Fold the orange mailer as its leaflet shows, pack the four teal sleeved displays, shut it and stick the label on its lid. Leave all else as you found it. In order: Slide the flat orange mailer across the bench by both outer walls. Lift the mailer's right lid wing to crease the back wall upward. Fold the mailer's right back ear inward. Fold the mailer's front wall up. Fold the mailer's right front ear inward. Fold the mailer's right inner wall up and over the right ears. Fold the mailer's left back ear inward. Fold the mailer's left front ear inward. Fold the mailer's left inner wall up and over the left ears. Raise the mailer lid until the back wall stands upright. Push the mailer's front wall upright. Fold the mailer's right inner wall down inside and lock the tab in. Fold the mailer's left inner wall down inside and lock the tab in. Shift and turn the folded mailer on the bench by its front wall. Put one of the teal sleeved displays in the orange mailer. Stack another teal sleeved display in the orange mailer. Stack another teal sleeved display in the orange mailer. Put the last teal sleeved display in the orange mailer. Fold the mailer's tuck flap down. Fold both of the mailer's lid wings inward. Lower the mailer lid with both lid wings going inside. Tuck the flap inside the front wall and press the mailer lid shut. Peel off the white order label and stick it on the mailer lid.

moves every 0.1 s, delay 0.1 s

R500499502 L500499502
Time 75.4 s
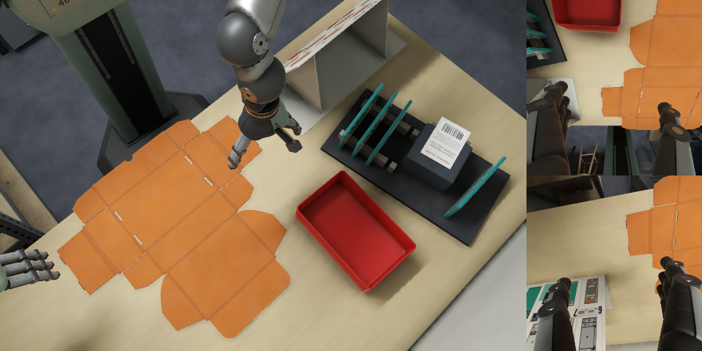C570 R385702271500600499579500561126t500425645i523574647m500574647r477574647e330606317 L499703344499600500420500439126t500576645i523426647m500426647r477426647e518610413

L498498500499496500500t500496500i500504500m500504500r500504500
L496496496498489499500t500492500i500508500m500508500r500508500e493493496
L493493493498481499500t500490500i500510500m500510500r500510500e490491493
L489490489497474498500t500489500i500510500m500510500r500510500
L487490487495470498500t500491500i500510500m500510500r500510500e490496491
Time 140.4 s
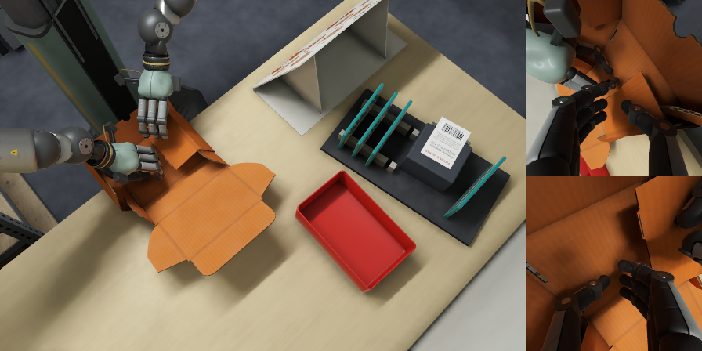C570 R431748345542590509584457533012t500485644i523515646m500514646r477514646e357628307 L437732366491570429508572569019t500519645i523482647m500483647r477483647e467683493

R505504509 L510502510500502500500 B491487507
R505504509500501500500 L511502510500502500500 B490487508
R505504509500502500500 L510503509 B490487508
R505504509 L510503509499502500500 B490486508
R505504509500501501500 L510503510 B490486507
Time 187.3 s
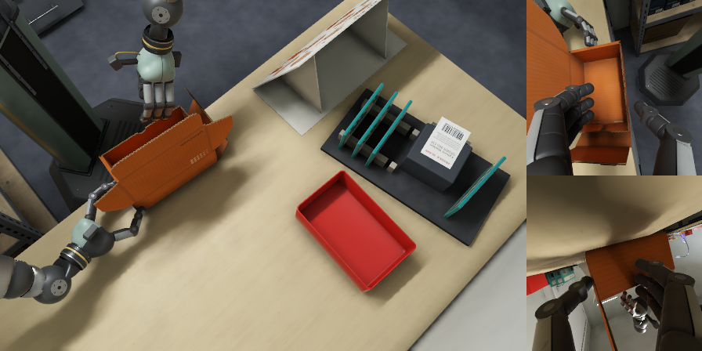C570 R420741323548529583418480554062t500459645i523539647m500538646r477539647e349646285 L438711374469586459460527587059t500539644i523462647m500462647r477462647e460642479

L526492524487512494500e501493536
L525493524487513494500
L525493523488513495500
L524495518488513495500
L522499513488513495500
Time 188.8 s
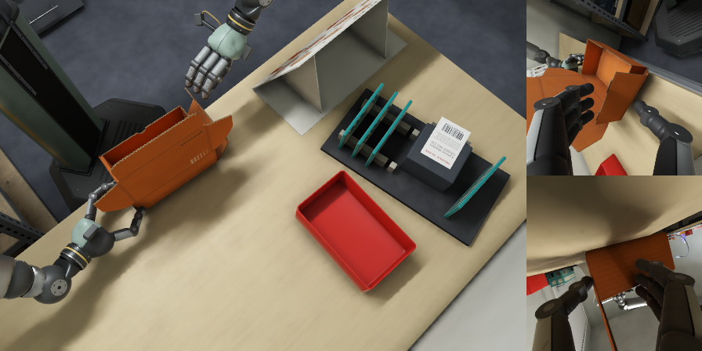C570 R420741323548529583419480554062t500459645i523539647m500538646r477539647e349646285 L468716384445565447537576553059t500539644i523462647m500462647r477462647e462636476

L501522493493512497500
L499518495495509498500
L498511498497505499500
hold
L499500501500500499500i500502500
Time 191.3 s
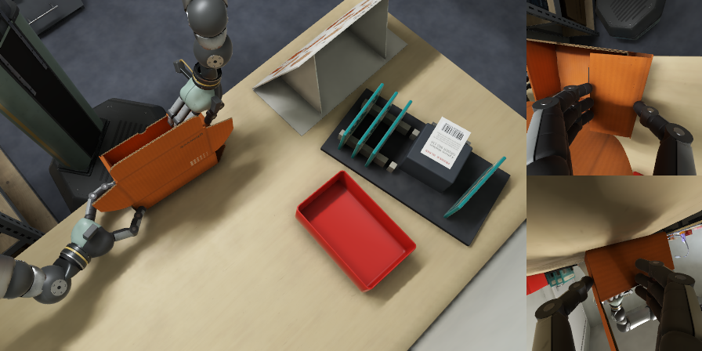C570 R420741323548529583418480554062t500459645i523539647m500538646r477539647e349646286 L458732368480597483577526558057t500538644i523461646m500462647r477462646e455630445

L491524495510501489500t500477495i500512498m500512498r500512498
L492526496508500491500t500469492i500516498m500516497r500516498
Rt500501500 L493529497506500494500t500471493i500514498m500514498r500514499
R502501499500500500500t500502500 L502501499500500500500t500472494
Lt500473494
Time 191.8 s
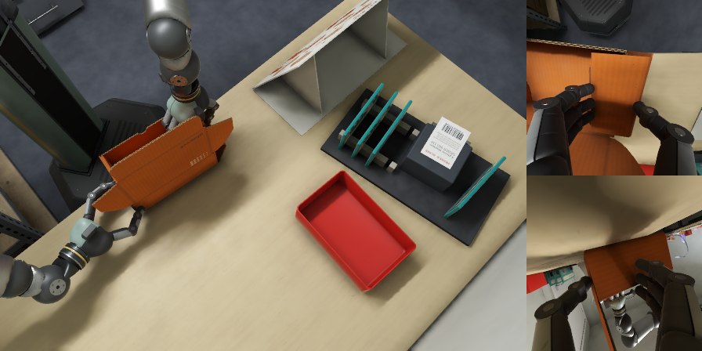C570 R419741324547529583418481554063t500458645i523539647m500538646r477539647e350646285 L457733367497600495580505559053t500536643i523464646m500465646r477464645e451628437

R503499500
Lt500490497
Lt500496500m500503500r500503501
L499503504t500519507i500497502m500496502r500497503
Lt500520508i500494503m500493503r500494504
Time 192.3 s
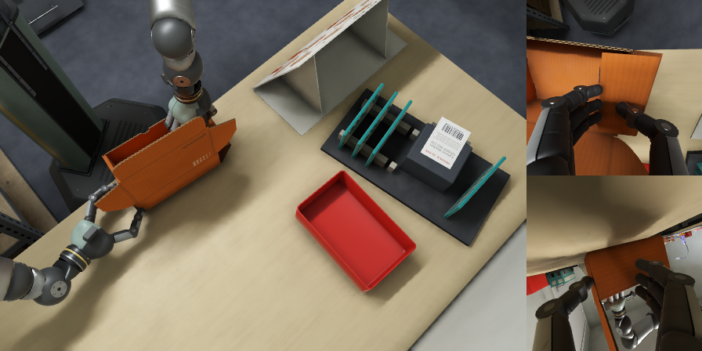C570 R419741323548530583418481554061t500459645i523539647m500538646r477539647e349645285 L458733366494600492580509559017t500511638i523475644m500476644r477475644e452628438

Lt500518506m500493503r500493504
Lt500515504i500498501m500496501r500493503
Lt500515504m500499500r500492503
L499505503501500501500t500516503m500501499
R500497501 L497502502499500504500t500516503r500490502
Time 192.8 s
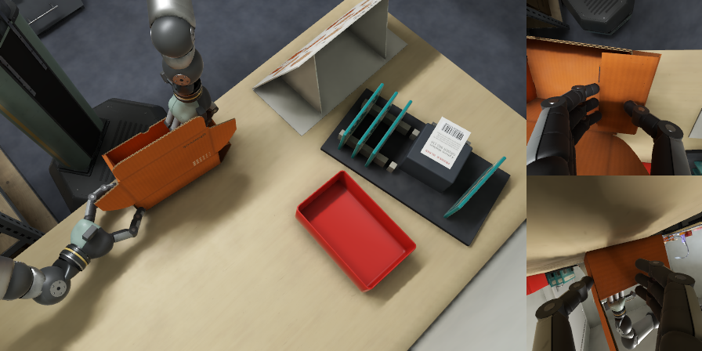C570 R420741323548530583418481554061t500459645i523539647m500538646r477539647e349645285 L458732366495600493580509560037t500524643i523470647m500469647r477475646e452628438

R500493501501500500500t500499500i500502500m500502500r500501500 L495498500496500508500t500515503m500501500r500490502
R501491503498500503500t500496500i500504500m500504500r500504500 L495493500494500512500t500511502r500494501
R503491506493501507500 L495488500491500514500t500508501i500498500m500498500r500500499
R505493509490501510500 L499488502489498514500t500504500r500502499
R505496510489501511500t500499500i500500499m500500501r500500499 L503490505489496514500t500503500i500496500m500496500r500500499
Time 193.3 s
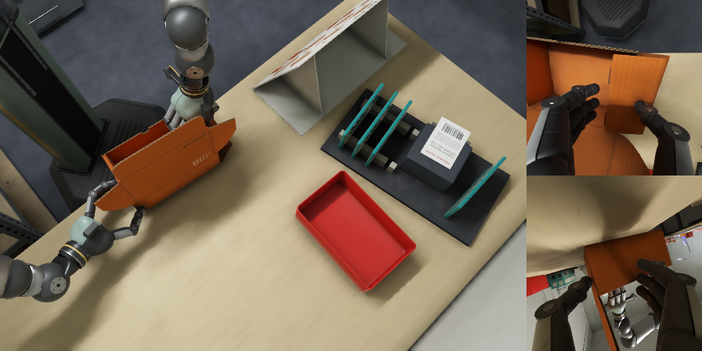C570 R421738324546538580420478556067t500457645i523542647m500542646r477542647e348637283 L457728365477596483576529558054t500541646i523470647m500470647r477466648e456629446

R503500508491500507500i500499500m500499500r500499500 L506491507489495513500t500501499r500499499
R501504505494499501500t500501500 L508492507489494512500i500496500m500495500r500497499
R500506503495499498500 L509493507489494513500t500499499
R500507502495500497500 L510494508488494513500t500501499i500495500m500495500r500495500
R499506501496500498500 L514498514488493511500t500500499
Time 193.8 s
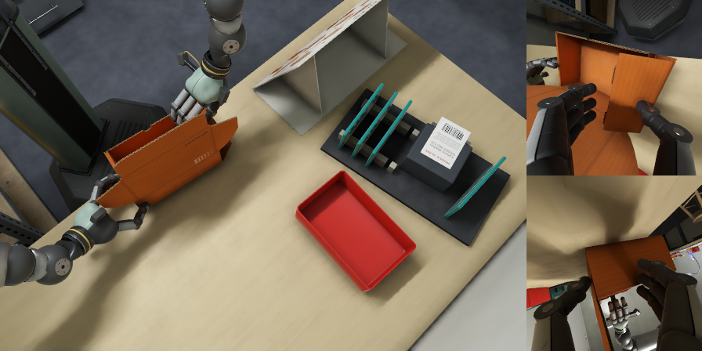C570 R423739326544551574422481559068t500457645i523541647m500543646r477542646e348634282 L461722368456580459558560556061t500542645i523465647m500464647r477464646e460635460

R498508502497500499500 L521504520489492510500t500499500i500496500m500497500r500496500
Rm500497501 L521508522491493508500t500499500m500498500
R498508501 L518511519492494506500
R498507501497501499500m500496501 L513513516494495504500
L509515515497497503500m500499500
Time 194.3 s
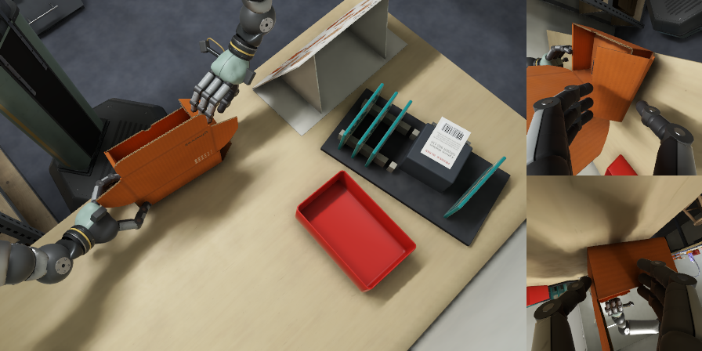C570 R423739326544551574421481559070t500457645i523541647m500544646r477543646e348635282 L472727377452566442541575551063t500542645i523461647m500461647r477460647e459643470

R497507502m500495501r500497500 L506513513498498502500
Rm500494501 L504509509498499501500
L502505506
Rm500494501 L500501502
Rm500493501
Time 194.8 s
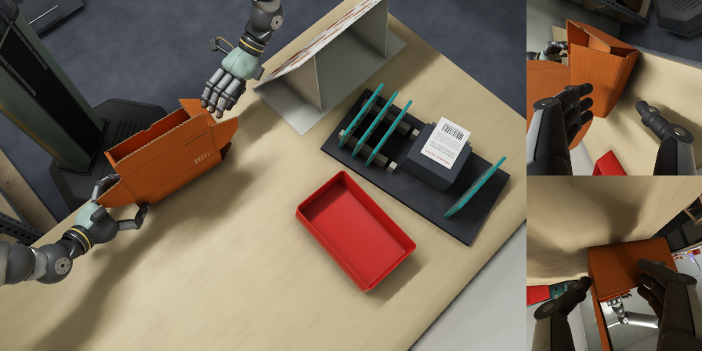C570 R423739326544551574422481559069t500457645i523541647m500543646r477542646e348635282 L474731381452563439539577550063t500542645i523461647m500461647r477460647e458646471

Rr500497501
hold
Rm500493501 L495500497502502502500t500499500
Rm500492500r500497500 L491501493503505504500i500501500m500501500r500501500
L488501488504508505500t500497500i500502500m500502500r500502500
L487501487505509505500t500499500i500501500m500501500r500501500
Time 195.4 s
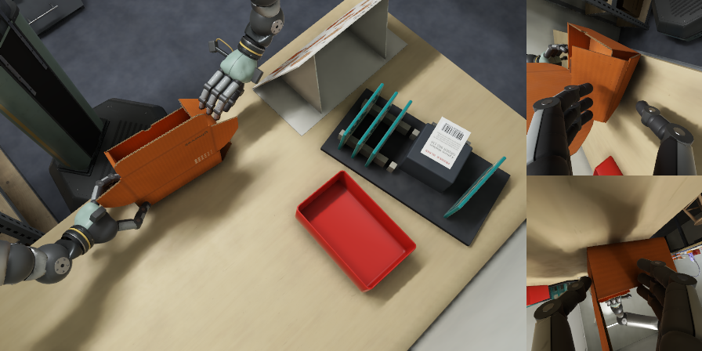C570 R422739327544551574421481559068t500457645i523541647m500542647r477541647e348635282 L471732379446563444538577550063t500541645i523461647m500461647r477461647e456644458

L486500486505509503500t500497500i500501500m500501500r500501500
L485500486505509501500t500493499i500504499m500504500r500504500
Rm500492500 L485500487504507497500t500487498i500507499m500507499r500507499
L485501488503505492500t500485497i500509499m500509499r500509499
Rm500491500 L486502490503505488500t500501500i500500501m500501500r500501500
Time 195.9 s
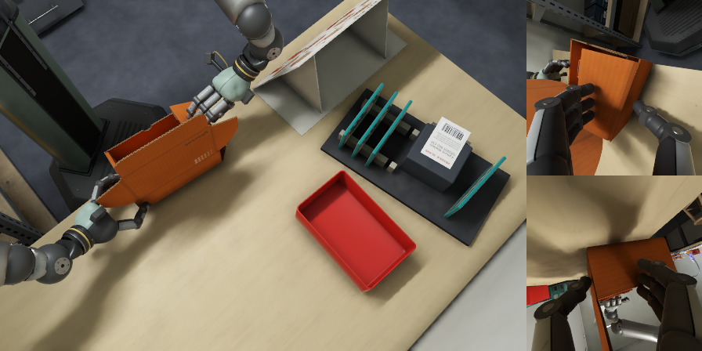C570 R422739327544551574421481559068t500457645i523541647m500542646r477541647e348635282 L463733371440569459548572551046t500531644i523468646m500467646r477467646e451642443

L489501492503507485500i500499501m500499501r500500501
L492500493505507484500t500508502r500498501
L494501495507505485500t500503501r500500501
L495502496508503485500
L496502497509502485500t500499500i500501500m500501500r500501500
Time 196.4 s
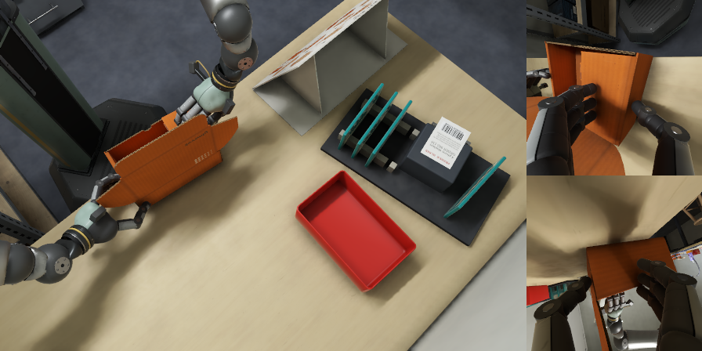C570 R422739327544551574421481559068t500457645i523541647m500542646r477541646e348635282 L459734368456585471569553550051t500536645i523467647m500466647r477466647e454636446

L497502499509502486500t500497500i500502500m500502500r500502500
Rm500491501 L498501499507501489500t500493499i500504499m500504499r500504499
L498501500504501493500
Rm500490501 Lt500493499i500504499m500504499r500504499
Rm500490500 Lt500495499m500502500
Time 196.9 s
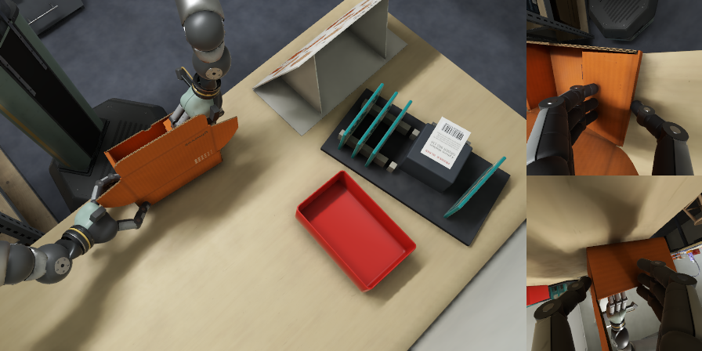C570 R422739327544551574421481559068t500457645i523541647m500542647r477541647e348635282 L458736367474595482579531553045t500533645i523469646m500469646r477469646e454633443

L499499500t500497500i500502500r500501500
L499499500500500500500t500499500i500501500m500500501
Rm500490500 L499502499503500497500r500499500
L498505499505500493500t500499500i500499500m500499500
Rm500490500 L498507499508500489500i500500501
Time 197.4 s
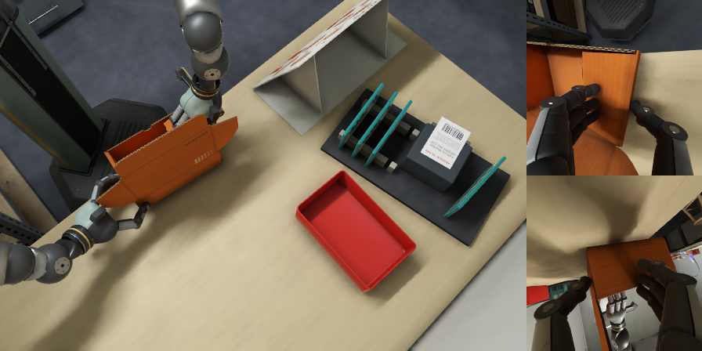C570 R422739327544551574421481559067t500457645i523541647m500542647r477541647e348635282 L458736367479597486580526554044t500532645i523471646m500470647r477470646e452633440

L499509500510500487500t500498500i500501500m500501500r500501500
L501509500508500488500t500494499i500503500m500503500r500503500
Rm500489500r500499500 L501508501506500491500
L502506503505500493500i500503500
L502506503504500494500t500496500i500504500m500503500r500503500
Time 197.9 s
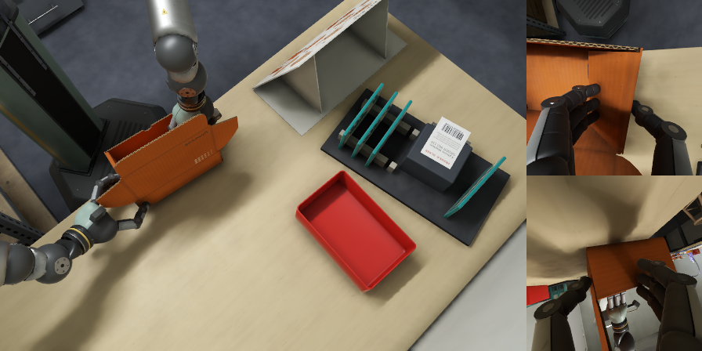C570 R422739327544551574421481559067t500457645i523541647m500542647r477541647e348635282 L459741367496600498583504556039t500529644i523472646m500472646r477472646e447633431

L502505503503500495500m500503500r500503500
L502504503503500496500t500497500
L503503503501500499500t500496500i500503500m500503500r500503500
L502502503499500501500
L503501503497500503500t500497500i500503500m500503500r500503500
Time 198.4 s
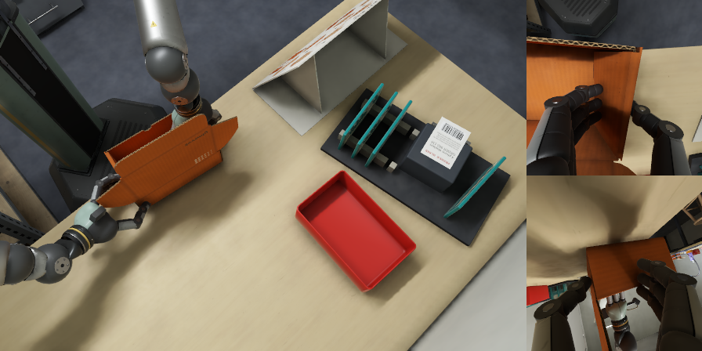C570 R422739327544551574421481559067t500457645i523541647m500542647r477541647e348635282 L460743368502600502583497556032t500524644i523475646m500475646r477475646e445634430

L502501503497500503500t500497500i500503500m500503500r500503500
Li500504500m500504500r500503500
Lt500497499i500504499m500504499r500504499
R500499501500500500500r500500501 Li500504499m500504499
Rm500488500 L500499501t500498499i500504499m500504499r500504499
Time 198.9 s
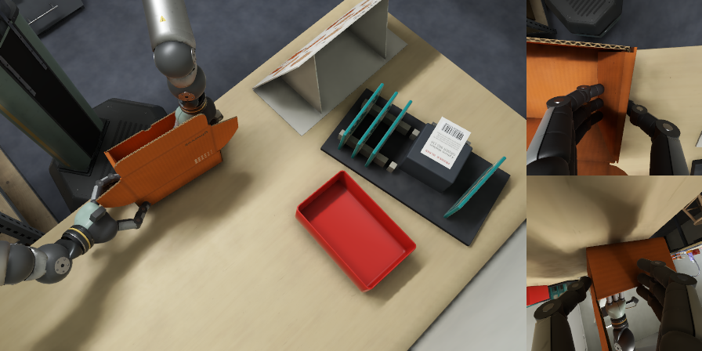C570 R422739327543551575421481559067t500457645i523541647m500541647r477541646e348635282 L461743368499600499583502556026t500521644i523477647m500477647r477477646e446634432

Lt500497500r500503500
R499499502m500497500r500500499 L498499501t500496499
Rm500499500 Lt500494499i500503500
Rm500501500 Lt500493498m500503500r500503500
Rm500503500 Lt500492497i500504499m500503499r500504499
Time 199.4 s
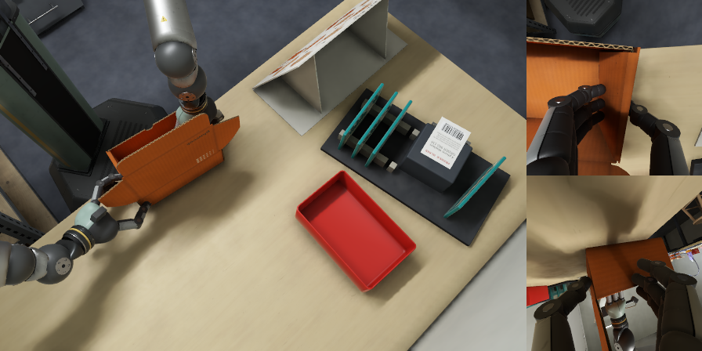C570 R423739327543551575421481559059t500457645i523541647m500534647r477541646e348634282 L461743368499600499583501556025t500522644i523479646m500479646r477479646e447634432

Rm500504500 L498500502499500501500t500491497i500505499m500504499r500505499
Rm500505500 L499499502498500503500t500490497m500505499
Rm500505500 L500499503497500505500t500490497i500505499r500505499
Rm500504500r500500501 L501499504495500507500t500489497i500505499m500504499r500505499
Rm500503500 L502499504492500510500t500489497i500506499m500505499r500506499
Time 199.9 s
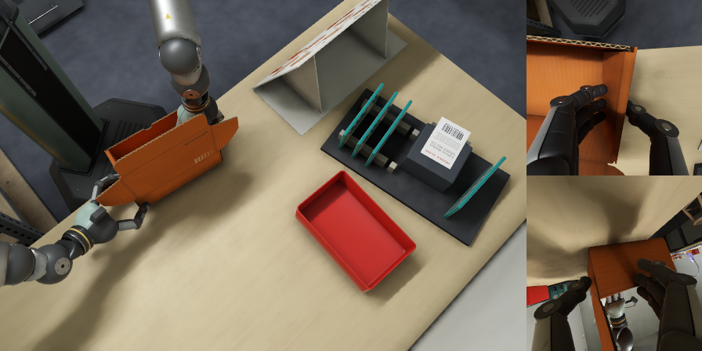C570 R422739327543551575421481559065t500457645i523541647m500539647r477542646e348634282 L461743368493600496583508556019t500518643i523482646m500482646r477481646e449635435

Rm500503500 L503499504492500511500t500489496i500506498m500506498r500507498
Rr500499500 L502498504493500509500t500489496i500507498m500507498r500509497
Rm500501500 L501498502495500505500t500489496i500509497m500509498r500510497
Lt500489496
Rm500499500 Lt500488495i500510497m500509497r500511496
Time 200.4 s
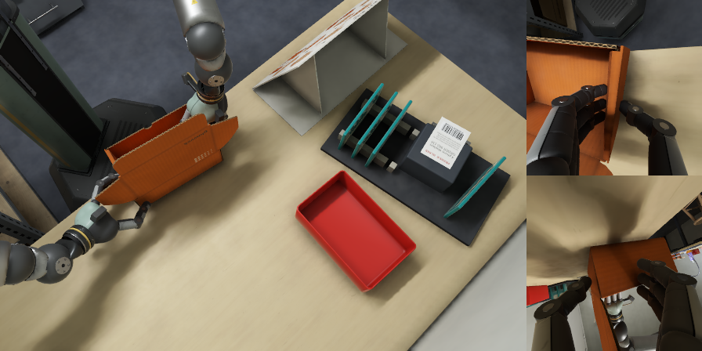C570 R423739327544551574421481559068t500457645i523541647m500542647r477541647e348634282 L462743369479597485580526554015t500515643i523483646m500482646r477482647e452637441

Lt500487495m500509497
hold
Lt500486494i500510496m500510496r500511496
hold
Lt500484493i500512496m500511496r500513495
hold
Lt500482492m500512496r500513495
hold
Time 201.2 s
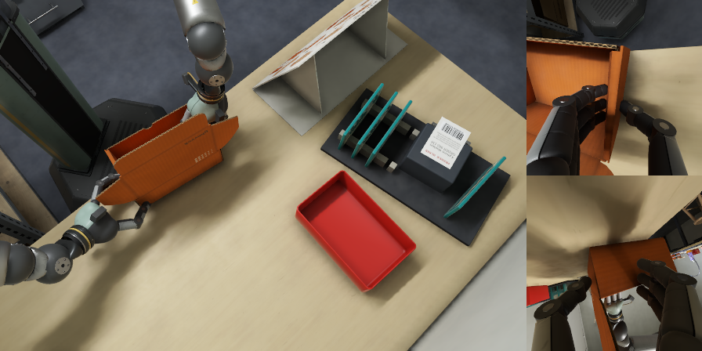C570 R423739327544551574421481559067t500457645i523541647m500542647r477541647e348634282 L462743369479597485580526554015t500515643i523483647m500483646r477483646e452637441

L499499502497500504500t500481491i500513495r500514494
Rr500500499 L500499502493500511500t500480491m500513495
L501499503493500510500
L500498502496500505500t500480491i500515494m500514495r500516494
hold
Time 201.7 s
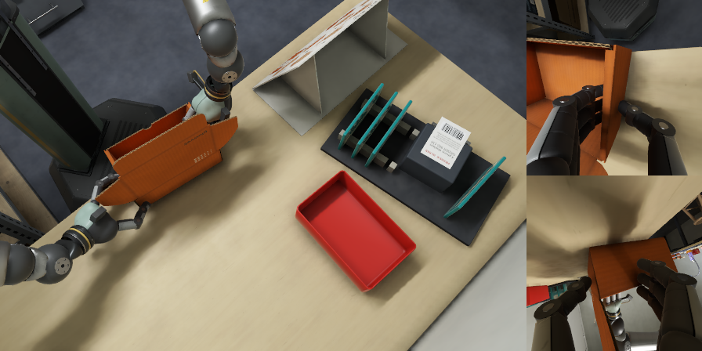C570 R423739327544551574421481559067t500457645i523541647m500542647r477541646e348634282 L463743369468592479577538552011t500513642i523484647m500483646r477483646e452639443

Lt500481491i500515494m500514495r500516494
Rr500500501 Lt500479490i500515494m500515494r500516493
L498499501501500499500
L498499501504500494500
Rm500499500 L498499501505500492500t500479489r500514495
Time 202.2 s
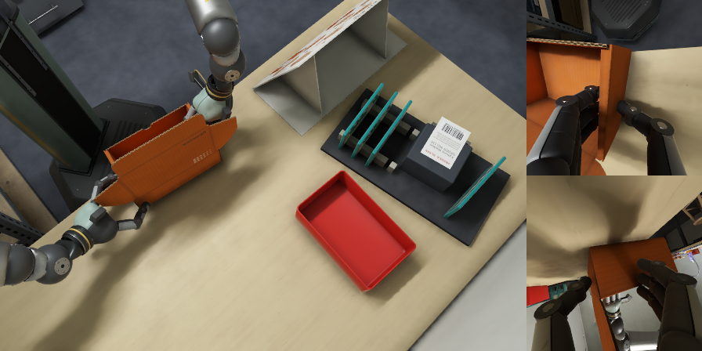C570 R422739327543551575421481559068t500457645i523541647m500542647r477542647e348634282 L463743369471594481578535552004t500511642i523489645m500489645r477488645e452638442

L498498501501500497500
L499499502496500505500
Rm500498500 L500499502493500510500
L501499502493500510500
L499499502495500506500
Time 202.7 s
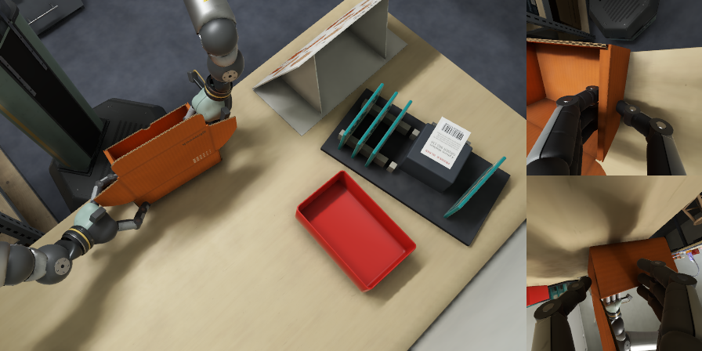C570 R422739327543551575421481559068t500457645i523541647m500542647r477542647e348634282 L463743369466591477576542551004t500510642i523489645m500489645r477488646e451640442

hold
Rr500499500
Rm500497500
L498498501501500499500
R500497501 L498499500505500494500t500480490i500513495r500514493
